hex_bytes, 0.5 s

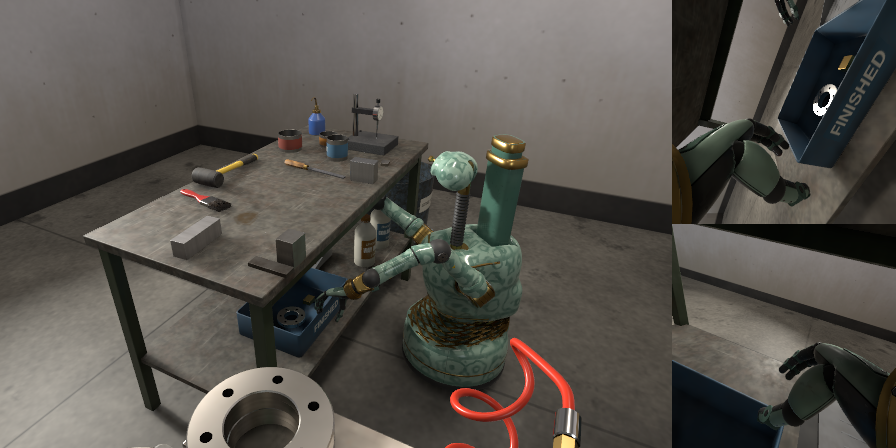R -168 909 1496, -32 85 -42, -86 -8 50, 51, tips 13 8 105, 18 71 106, 3 71 105. L -25 927 1116, -30 93 -22, 85 16 -51, 50, tips 13 -8 104, 18 -70 105, 3 -71 105. Camera 1352, 0 48 88, 100 0 0

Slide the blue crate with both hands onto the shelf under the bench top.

81F7F880A8008008005DD8008008008008008008008008007FA7F27F8800800800620800800800800800800800800800
